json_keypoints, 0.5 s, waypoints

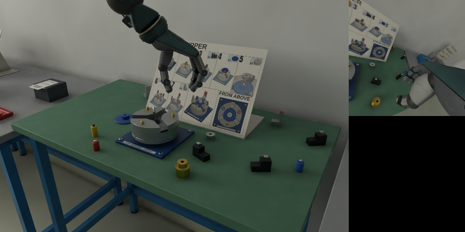R 700 -2 259, 0 0 -100, 100 -3 0, 41, tips 15 19 124, 24 75 125, 6 74 125. Base. Camera 524 -651 505, 21 88 -43, 97 -25 -3
{"arm": {"points": [700.1, -1.7, 379.0, 669.4, -0.9, 259.1, 730.3, -2.5, 259.0], "thumb": [15.2, 18.6, 124.1], "index": [23.7, 74.8, 125.2], "middle": [6.1, 74.5, 124.9]}, "base": [0.0, 0.0, 0.000]}

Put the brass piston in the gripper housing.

{"arm": {"points": [700.0, -1.8, 252.6, 669.3, -0.9, 132.6, 730.1, -2.4, 132.5], "thumb": [15.3, 18.5, 124.0], "index": [23.6, 74.6, 124.9], "middle": [6.0, 74.7, 124.9]}}
